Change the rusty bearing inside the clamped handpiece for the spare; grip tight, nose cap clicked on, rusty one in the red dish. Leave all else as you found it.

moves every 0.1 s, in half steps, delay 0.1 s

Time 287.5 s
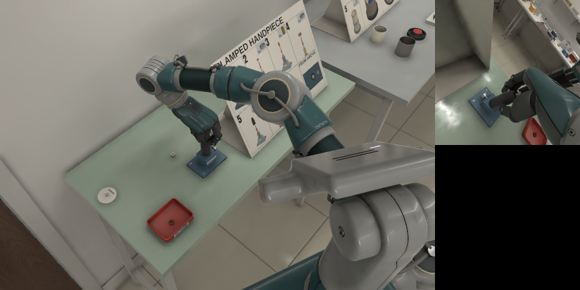C551 R485688412500600499593500462023t515529624i524567625m506567626r490543556l478542551e526623376

R500498496500450500500t500497500i500502500m500502500e522494510
R503498497501410502500t500496500i500503500m500503500
R500498496501386502500m500503500e551460513
R502498495500380500500m500502500r500500501l500500501
R500498496500380500500t500499500r500500503l500499501
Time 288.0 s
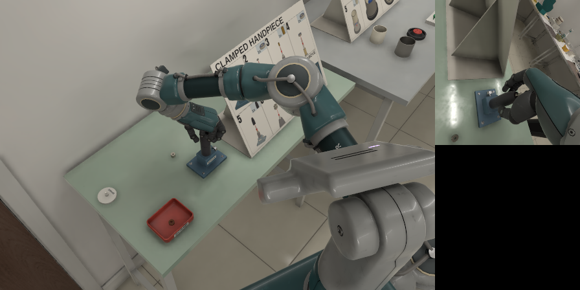C551 R486688412500600500597500524031t515525624i524570625m506570626r490543556l478542551e533618378

R502498495500382500500t500499500r500499503l501498505
R502498495500382500500r500498506l500499503e592484522
R502500495498380501500r500498505l500499502
R501500497498380501500r500500504l500500502e608498519
R501500497499382503500r500500502
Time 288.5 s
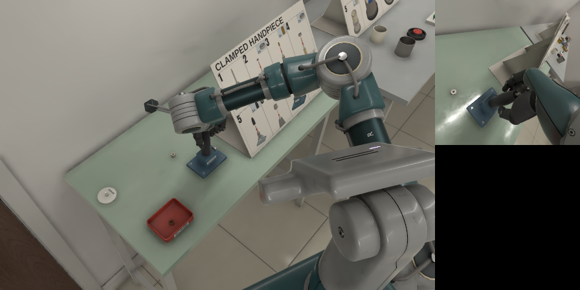C551 R486688411500600499528501596032t515524624i524570625m506571626r490540563l478540555e554612383

R501498497501382502500r500500502e610510508
R503500497501384502500l500500502
R502500499501396502500r500500501e588524502
R500500500498410501500
R498502501498418501500l501500501
